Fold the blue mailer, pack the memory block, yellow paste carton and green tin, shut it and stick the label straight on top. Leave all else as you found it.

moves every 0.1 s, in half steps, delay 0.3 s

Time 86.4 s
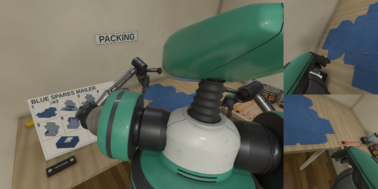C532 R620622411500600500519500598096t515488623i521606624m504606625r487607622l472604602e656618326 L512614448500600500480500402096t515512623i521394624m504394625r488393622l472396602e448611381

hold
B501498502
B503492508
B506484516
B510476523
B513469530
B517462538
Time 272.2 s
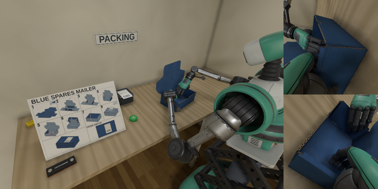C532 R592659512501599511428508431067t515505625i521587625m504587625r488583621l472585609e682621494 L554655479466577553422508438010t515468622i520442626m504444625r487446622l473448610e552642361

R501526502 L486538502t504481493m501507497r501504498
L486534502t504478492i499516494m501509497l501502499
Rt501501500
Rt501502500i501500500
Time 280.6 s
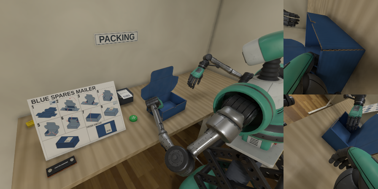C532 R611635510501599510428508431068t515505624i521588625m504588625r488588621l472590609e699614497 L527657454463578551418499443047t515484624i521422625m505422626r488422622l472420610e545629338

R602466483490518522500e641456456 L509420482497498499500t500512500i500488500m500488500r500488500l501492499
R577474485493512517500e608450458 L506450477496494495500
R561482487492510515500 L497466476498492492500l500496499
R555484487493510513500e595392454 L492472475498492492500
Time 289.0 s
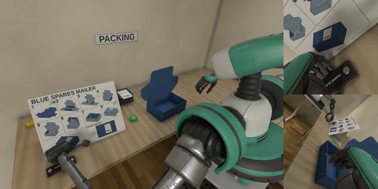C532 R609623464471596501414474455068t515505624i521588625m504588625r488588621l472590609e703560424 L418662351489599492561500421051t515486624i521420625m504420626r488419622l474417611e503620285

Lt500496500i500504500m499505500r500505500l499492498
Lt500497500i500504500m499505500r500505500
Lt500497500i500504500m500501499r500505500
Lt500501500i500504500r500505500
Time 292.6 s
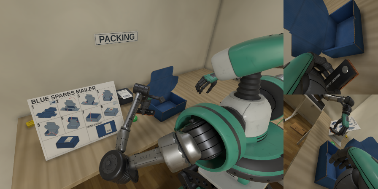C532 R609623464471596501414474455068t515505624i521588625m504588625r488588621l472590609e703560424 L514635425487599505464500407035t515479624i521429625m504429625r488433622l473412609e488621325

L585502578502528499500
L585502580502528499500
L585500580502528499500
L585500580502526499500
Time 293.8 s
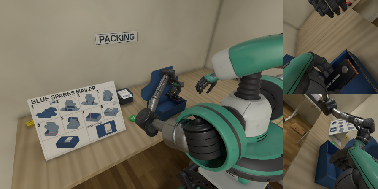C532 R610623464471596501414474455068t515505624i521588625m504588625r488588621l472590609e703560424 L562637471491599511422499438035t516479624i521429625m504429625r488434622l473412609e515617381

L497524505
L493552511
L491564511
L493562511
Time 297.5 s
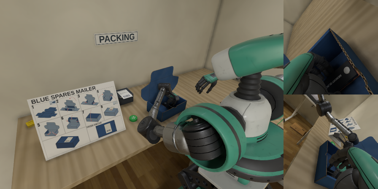C532 R609623464471596501414474455068t515505624i521588625m504588625r488588621l472590609e703560424 L560660473491599511422500437046t516485624i521424625m504424625r488427621l472407608e518626377

Lt500499500l500503501
L500498500
L500496500l499500500
Ll500504500
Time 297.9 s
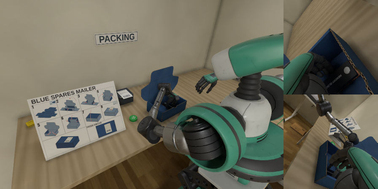C532 R609623464471596501414474455068t515505624i521588625m504588625r488588621l472590609e703560424 L560660473492599511422500437051t515486624i521421625m504421625r488420621l473409609e518626377

Ll499502500
L500498500l500505500
Ll500504500
Ll500505500
L501480497l500503500
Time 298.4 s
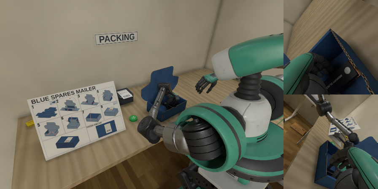C532 R609623464471596501414474455068t515505624i521588625m504588625r488588621l472590609e703560424 L560660474492599511422500437050t515486624i521421625m504421625r488420621l472413609e518626377

L503436495
L500402487500498500500
L494398475500494500500
L480418456498490501500
L458442440497484499500
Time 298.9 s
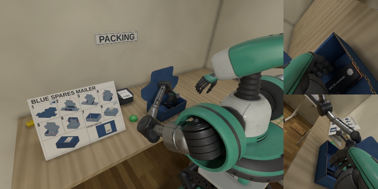C532 R609623464471596501414474455068t515505624i521588625m504588625r488588621l472590609e703560424 L560654473491599511422500438050t515486624i521421625m504421625r488420621l472418609e517624378

L440464427499478496500
L426478416499472496500
L420486412499470496500
L420488410497470497500
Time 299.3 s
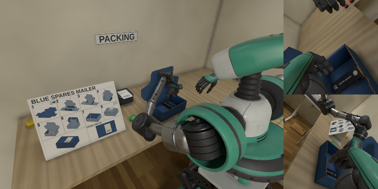C532 R610623464471596501414474455068t515505624i521588625m504588625r488588621l472590609e703560424 L556636465491599511427500432050t515486624i521421625m504421625r488420621l472418609e510621375

L420488410497470497500
L420488410497472497500
L420488410497472497500
L420488410497470497500
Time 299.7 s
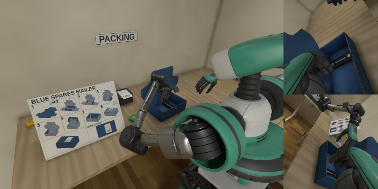C532 R609623463471596501414474455068t515505624i521588625m504588625r488588621l472590609e703560424 L540632446492599509443503418050t515486624i521421625m504421625r488420621l472418609e498625357

L420488410497470497500
L420488410497470497500
L420488410497470497500
L418488410497470497500
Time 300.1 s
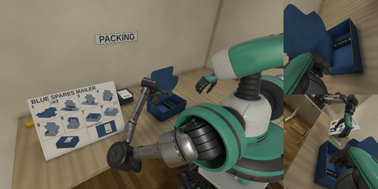C532 R609623464471596501414474455068t515505624i521588625m504588625r488588621l472590609e703560424 L523629427493600507462503408050t515486624i521421625m504421625r488420621l472418609e490624335

L420488412499472496500
L427486420499474496500e523464399
L433486424497476497500e537516436
L427488420497474497500e548550458
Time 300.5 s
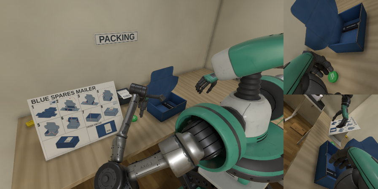C532 R609623464471596501414474455068t515505624i521588625m504588625r488588621l472590609e703560424 L506626408494600504483503401050t515486624i521421625m504421625r488420621l472418609e488616309

L421490413497470497500e551556468
L418488410497470497500
L417486408497470497500
L417486408497470497500
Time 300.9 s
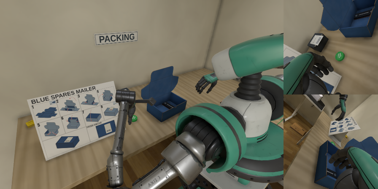C532 R610623463471596501414474455068t515505624i521588625m504588625r488588621l472590609e703560424 L491623391496600503502503400050t515486624i521421625m504421625r488420621l472418609e495617293

L417488408497470497500
L417488408497470497500
L421488413497470499500
L447494443497480499500
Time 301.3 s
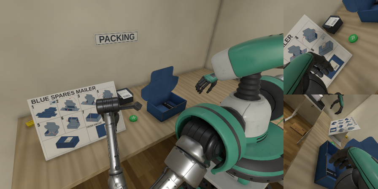C532 R609622463471596501414474455068t515505624i521588625m504588625r488588621l472590609e703560424 L474620371498600502524502403050t515486624i521421625m504421625r488420621l472418609e504626289

L478498477
hold
hold
hold
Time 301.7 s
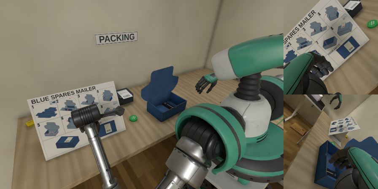C532 R609622463471596501414474455068t515505624i521588625m504588625r488588621l472590609e703560424 L460618355500600501542501409050t515486624i521421625m504421625r488420621l472418609e507627287

B501504499
B502512497
B504521494
B506530492
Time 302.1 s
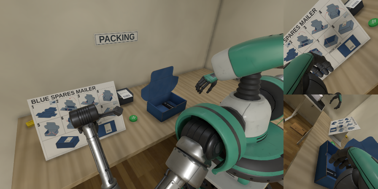C532 R609623464471596501414474455068t515505624i521588625m504588625r488588621l472590609e703560424 L459618355500600500543500410050t515486624i521421625m504421625r488420621l472418609e507627287

B509538490
B510546488
B511552486
B512558484
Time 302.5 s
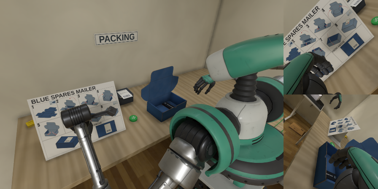C532 R604623460471596501414474457068t515505624i521588625m504588625r488588621l472590609e696560419 L452617354500600500541500409050t515486624i521421625m504421625r488420621l472418609e498627285

B514562483
B515566482
B515568482
B515569481
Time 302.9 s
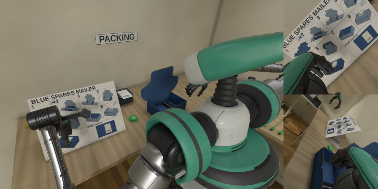C532 R588623452471596502412474460068t515505624i521588625m504588625r488588621l472590609e679560407 L432617351500600500537500407050t515486624i521421625m504421625r488420621l472418609e475627281

B515568481
B515567482
B514564483
B513560484
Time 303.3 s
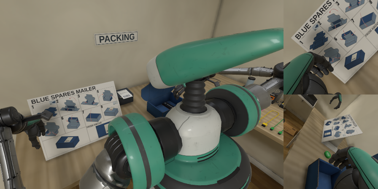C532 R566623441471596504410474465068t515505624i521588625m504588625r488588621l472590609e654560392 L404618349500600500532500405050t515486624i521421625m504421625r488420621l472418609e445627277

B512554485
B511548487
B509541489
L504498501 B507534491
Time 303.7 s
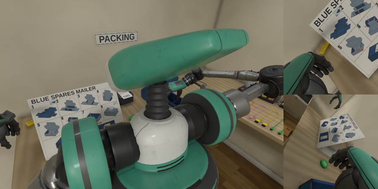C532 R544622432472596505408474470068t515505624i521588625m504588625r488588621l472590609e630560378 L378618349500600500527500404050t515486624i521421625m504421625r488420621l472418609e415627275

B505525493
B503516495
B501507498
hold
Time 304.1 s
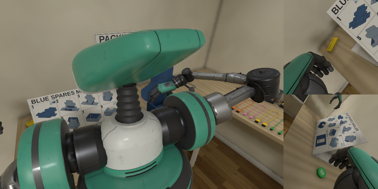C532 R530622427472596506407475473068t515505624i521588625m504588625r488588621l472590609e614560370 L361618350500600500524500403050t515486624i521421625m504421625r488420621l472418609e395627274

hold
hold
hold
hold
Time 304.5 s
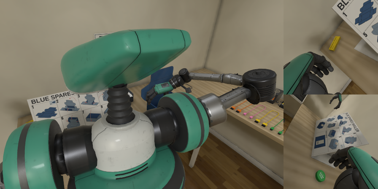C532 R527622426472596507407474474068t515505624i521588625m504588625r488588621l472590609e610560368 L358618350500600500523500403050t515486624i521421625m504421625r488420621l472418609e391627274

hold
hold
L480502544500492500500t500502500i500498500m500497500r500498500l500498500
L459508586501482497500t500508500i500492500m500492500r500492500l500492500
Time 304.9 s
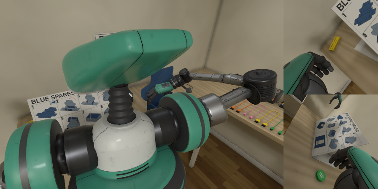C532 R527623426472596507407474474068t515505624i521588625m504588625r488588621l472590609e610560369 L358618350500600500523500403050t515486624i521421625m504421625r488420621l472418609e391627274

L448510604501478497500t500511500i500489500m500489500r500489500l500489499
L451510605501478497500
L455508598502480499500
L459506592504480501500t500502500e456398522
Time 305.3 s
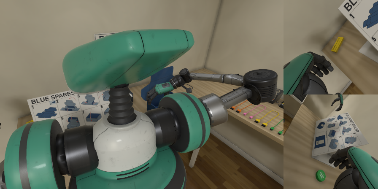C532 R527622426472596507407474474068t515505624i521588625m504588625r488588621l472590609e610560368 L354619359501600500529500404054t515488625i521418625m504418625r488418622l472415609e386622276

L463508578504482501500e465398523
L468508558502484499500e479448534
L473508548504488499500e491518551
L480510550504490499500e497546564
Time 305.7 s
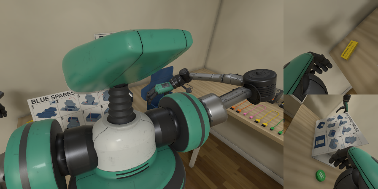C532 R527623426472596507407474474068t515505624i521588625m504588625r488588621l472590609e610560368 L344621380502600500543499410072t515497624i521410625m504410625r488409621l472407608e375604283

L482518556503488501500e501546571
L485528565501484502500e505542576
L494544569500482500500
L502556566501482502500
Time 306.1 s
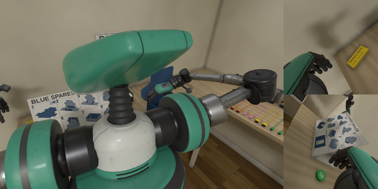C532 R527623426472596507407474474068t515505624i521588625m504588625r488588621l472590609e610560368 L338623391504600501551499414072t515497625i521410625m504410625r488409621l472407608e372602293

L509564558503482501500
L514568552503482501500
L515570550500482500500
L514570552500484500500
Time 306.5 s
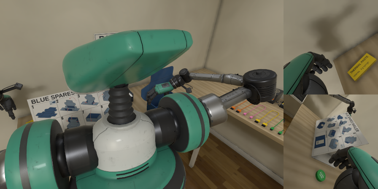C532 R527623426472596507407474474068t515505624i521588625m504588625r488588621l472590609e610560368 L337632405503600501561499421072t515497625i521410625m504410625r488409621l472407608e374610308

L512552538501488502500
L505524517
hold
hold
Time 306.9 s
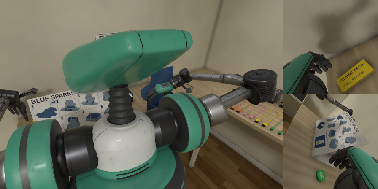C532 R527622426472596507407474474068t515505624i521588625m504588625r488588621l472590609e610560368 L340647416503600502571499429072t515497625i521410625m504410625r488409621l472407608e378617318

hold
hold
L512522513500498500500t500497500i500504500m500503500r500504500l500503501
L522544525500496500500t500496500i500506500m500505500r500505500l501505501
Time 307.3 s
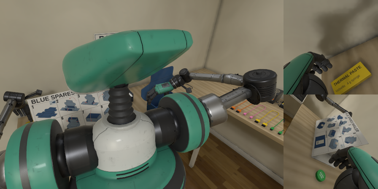C532 R527622426472596507407474474068t515505624i521588625m504588625r488588621l472590609e610560368 L340650419502600502572500431072t515497625i521410625m504410625r488409621l472407608e379618320

L525548526500496500500t500496500r500505500
L517538520500496500500t500496500i500503500m500504500r500504500l500504500
L510530512t500499500m500501500
L506522505t500493500i500504500m500502500
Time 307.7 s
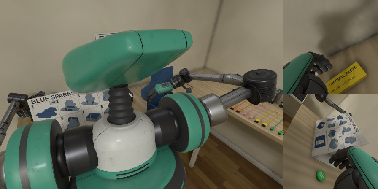C532 R527623426472596507407474474068t515505624i521588625m504588625r488588621l472590609e610560368 L342655421502600502573500432068t515495625i521413625m504412625r488412621l472410609e381620322

L503512501t500501500i500501500m499500500
L502504499t500494500i500504500m500502500
Lt500501500i500498500m500501500
hold
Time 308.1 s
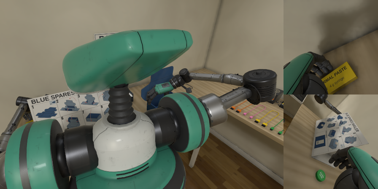C532 R527623426472596507407474474068t515505624i521588625m504588625r488588621l472590609e610560368 L345662424502600502575500433061t515492625i521416625m504415625r488416621l472414609e383623324

L500500500
L500504500i500499500
L500506500
L500506500
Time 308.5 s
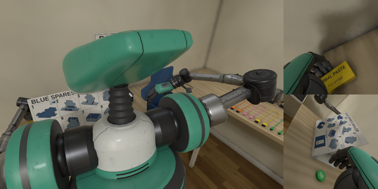C532 R527623426472596507407474474068t515505624i521588625m504588625r488588621l472590609e610560368 L345662424502600502575500433058t515489625i521417625m504416625r488416621l472414609e383623324

hold
Lm500499501
hold
Lt500497500i500503500m500502501r500503500l500504500
L500502500t500496500i500505500m500505500r500505500l500506500
L499498498t500495500i500505500r500505500l500506500
Lt500496500i500505500m500505500r500505500l500506500
Lt500496500i500505500m500505500r500505500l500506500
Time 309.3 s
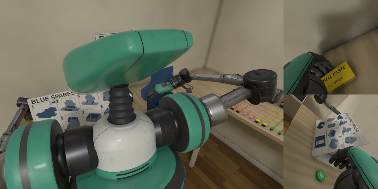C532 R527623426472596507407474474068t515505624i521588625m504588625r488588621l472590609e610560368 L345662424502600503575500433059t515490625i521416625m504417625r488416621l472415609e383623324

Lt500496500i500505500m500505500r500505500l500506500
Lt500496500i500505500m500505500r500505500l500506500
Lt500496500i500505500m500505500r500505500l500506500
Lt500495500i500505500m500505500r500505500l500505500
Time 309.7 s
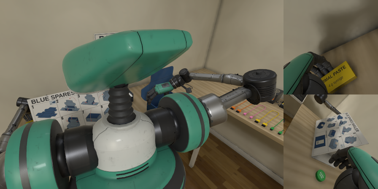C532 R527623426472596507407474474068t515505624i521588625m504588625r488588621l472590609e610560368 L345662424502600502574500433048t515485625i521423625m504422625r488423622l472423609e383623324

Lt500500499i501500500m500505500r500505500l500505500
Lt500496500i500501500m500500499r500504500l500501500
Lt500491498i500503499m500500499r500501500
Lt500488498i500504499
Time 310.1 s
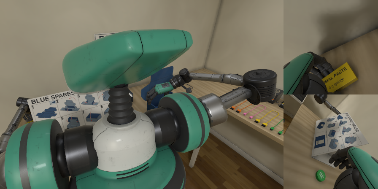C532 R527623426472596507407474474068t515505624i521588625m504588625r488588621l472590609e610560368 L345662424502600502575500433039t515482625i521428625m504428625r488428622l472430609e383623324

Li500505499m500502500r500501500
Lm500503500
L499494498t499492499i500506499r500502499
L493472490500502500500
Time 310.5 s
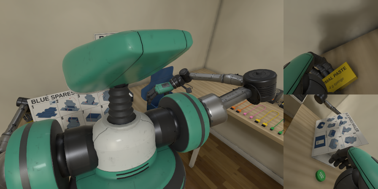C532 R527623426472596507407474474068t515505624i521588625m504588625r488588621l472590609e610560368 L345662424502600502575500433038t516481624i521428625m504428625r487430622l472432609e383623324

L482446476500506500500r500502499
L472426463500514500500
L466416450500520500500e470460457
L465412446500522500500
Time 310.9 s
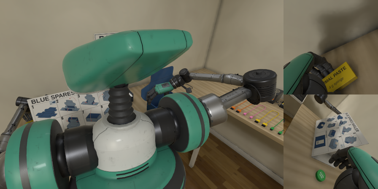C532 R527623426472596507407474474068t515505624i521588625m504588625r488588621l472590609e610560368 L345660423502600502574500433038t515481624i521428625m504429625r487430622l472431609e382622323

L468414443500522500500
L481424437499522498500
L497434430499522498500
L520448421500520500500
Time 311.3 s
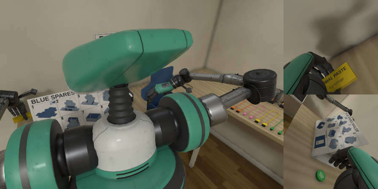C532 R527622426472596507407474474068t515505624i521588625m504588625r488588621l472590609e610560369 L338643414502600502565500424038t515481624i521428625m504429625r487430621l472431609e377615315

L535460418500518500500
L536474434499514498500
L526486454499508498500e498440438
L525492471497508499500e499418444
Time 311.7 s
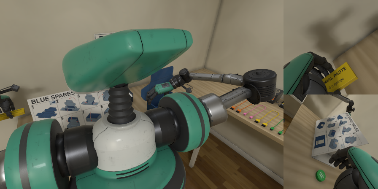C532 R527623426472596506407474474068t515505624i521588625m504588625r488588621l472590609e610560369 L337629399503600502553501415038t515481624i521428625m504429625r487430621l472431609e373607301

Re500500500 L526490477498508501500e504382451
L522490468499506498500e513380454
L522488456501506497500e525396452
L536482434501510497500e544396438
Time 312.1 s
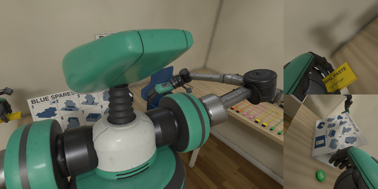C532 R527623426472596507407474474068t515505624i521588625m504588625r488588621l472590609e610560369 L343624388502600502545500411038t515481624i521428625m504429625r487430621l472431609e373593285

L552478417499516498500e561402427
L563478414499524498500
L575484423499532498500
L584490434500540500500
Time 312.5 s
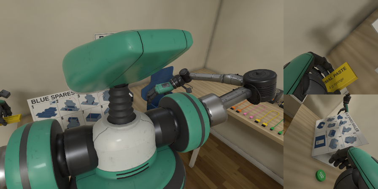C532 R527623426472596507407474474068t515505624i521588625m504588625r488588621l472590609e610560369 L350622379503600501539500408038t515481624i521428625m504429625r487430621l472431609e378569274

L591496441500546500500
L594498446497550499500
L586500455497546499500
L551500476497530499500
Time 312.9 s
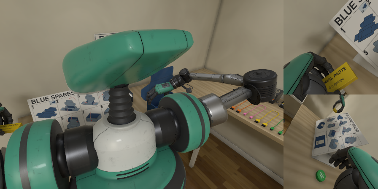C532 R527623426472596507407474474068t515505624i521588625m504588625r488588621l472590609e610560368 L365618362503600501519501402038t515481624i521428625m504429625r487430621l472431609e392558258

L517500493
hold
hold
hold
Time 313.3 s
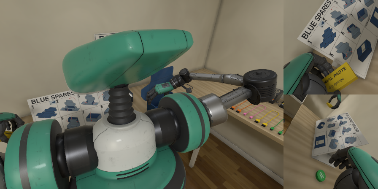C532 R527622426472596507407474474068t515505624i521588625m504588625r488588621l472590609e610560369 L381618353503600500490500401038t515481624i521428625m504429625r487430621l472431609e400561250

B499497501
B498492502
B497487504
B496483505
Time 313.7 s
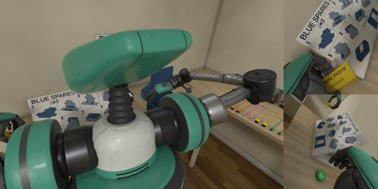C532 R527623426472596507407474474068t515505624i521588625m504588625r488588621l472590609e610560368 L381618353504600499488500401038t515481624i521428625m504429625r487430621l472431609e399562250

B495478506
B494474507
B493470509
B492466511
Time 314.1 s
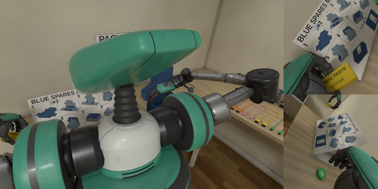C532 R531622427472596506407474473068t515505624i521588625m504588625r488588621l472590609e615560370 L386618353504600499489500401038t515481624i521428625m504429625r487430621l472431609e405562250

B492461511
B491458512
B490455513
B489453514
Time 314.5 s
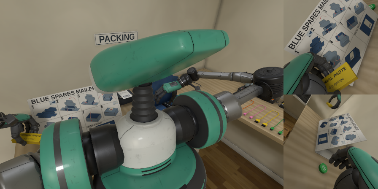C532 R541622430472596506408474470068t515505624i521588625m504588625r488588621l472590609e626560376 L397618352504600499492500400038t515481624i521428625m504429625r487430621l472431609e419562250

B489450514
B488448515
B488446516
B488445516
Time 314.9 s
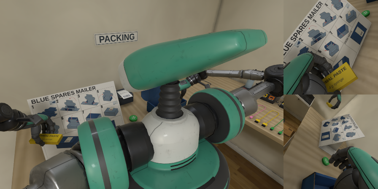C532 R555623436471596504409474467068t515505624i521588625m504588625r488588621l472590609e643560385 L415618352504600499496500400038t515481624i521428625m504429625r487430621l472431609e441562251

B488444516
B487444516
B487444517
B488445517
